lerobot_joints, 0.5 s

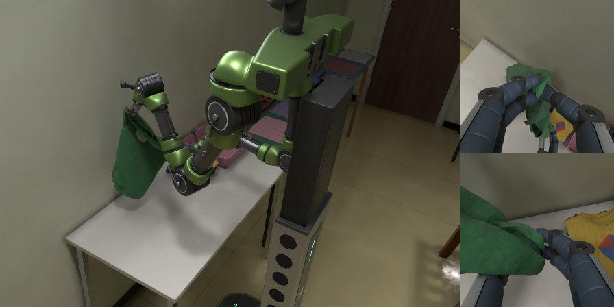R joints 9 -15 105 62 -58 46, 537 -189 235, 79 2 -62, -5 -99 -10, 0, tips 0 -5 146, 12 5 148, -12 5 147. L joints -16 21 124 19 -85 137, 614 49 534, 53 0 -85, 45 -85 28, 0, tips 0 10 145, 12 -4 147, -12 -4 146. Torso joints 819. Base. Camera -393 1144 1328, 38 -74 -55, -86 -50 8
{"right_j1.pos": 8.9, "right_j2.pos": -15.3, "right_j3.pos": 104.6, "right_j4.pos": 61.7, "right_j5.pos": -58.0, "right_j6.pos": 46.4, "right_grip.pos": 0, "right_thumb_x.pos": 0.0, "right_thumb_y.pos": -5.3, "right_thumb_z.pos": 146.3, "right_index_x.pos": 11.5, "right_index_y.pos": 4.8, "right_index_z.pos": 147.9, "right_middle_x.pos": -11.5, "right_middle_y.pos": 4.8, "right_middle_z.pos": 146.9, "left_j1.pos": -16.5, "left_j2.pos": 21.2, "left_j3.pos": 124.0, "left_j4.pos": 18.8, "left_j5.pos": -85.1, "left_j6.pos": 137.1, "left_grip.pos": 0, "left_thumb_x.pos": 0.0, "left_thumb_y.pos": 9.7, "left_thumb_z.pos": 144.5, "left_index_x.pos": 11.5, "left_index_y.pos": -4.5, "left_index_z.pos": 146.5, "left_middle_x.pos": -11.5, "left_middle_y.pos": -3.6, "left_middle_z.pos": 146.4, "t1.pos": 818.8, "forward.pos": 0.0, "left.pos": 0.0, "turn_left.pos": 0.0}

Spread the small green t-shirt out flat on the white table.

{"right_j1.pos": 10.4, "right_j2.pos": -13.4, "right_j3.pos": 109.2, "right_j4.pos": 56.8, "right_j5.pos": -63.8, "right_j6.pos": 55.2, "right_grip.pos": 0, "right_thumb_x.pos": 0.0, "right_thumb_y.pos": 20.6, "right_thumb_z.pos": 131.3, "right_index_x.pos": 11.5, "right_index_y.pos": -16.3, "right_index_z.pos": 136.2, "right_middle_x.pos": -11.5, "right_middle_y.pos": -13.9, "right_middle_z.pos": 136.2, "left_j1.pos": -12.9, "left_j2.pos": 19.8, "left_j3.pos": 125.3, "left_j4.pos": 22.4, "left_j5.pos": -85.8, "left_j6.pos": 135.0, "left_grip.pos": 0, "left_thumb_x.pos": 0.0, "left_thumb_y.pos": -12.6, "left_thumb_z.pos": 132.5, "left_index_x.pos": 11.5, "left_index_y.pos": 13.2, "left_index_z.pos": 136.9, "left_middle_x.pos": -11.5, "left_middle_y.pos": 13.9, "left_middle_z.pos": 136.8, "t1.pos": 818.8, "forward.pos": -0.1, "left.pos": 0.0, "turn_left.pos": 0.0}
